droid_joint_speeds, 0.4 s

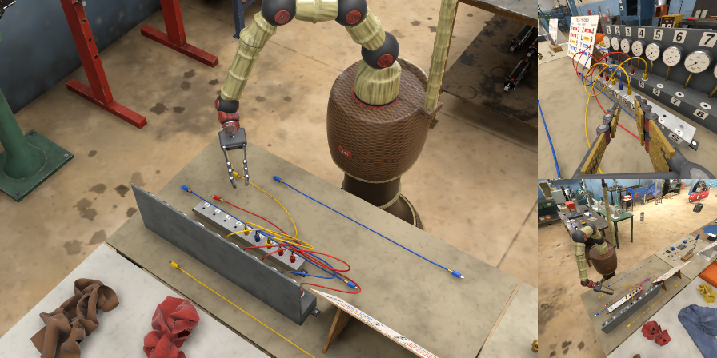R joints 36 31 38 87 78 63 27, 617 -130 142, 53 70 -48, 79 -61 -2, 28. Torso joints 277. Base. Camera 1510 976 1792, -44 -48 -76, -69 73 -6

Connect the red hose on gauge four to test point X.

[-0.24, 0.12, -0.44, -0.30, -1.41, -0.27, 0.84, 0.79, 0.000, 0.000, 0.000, 0.000]
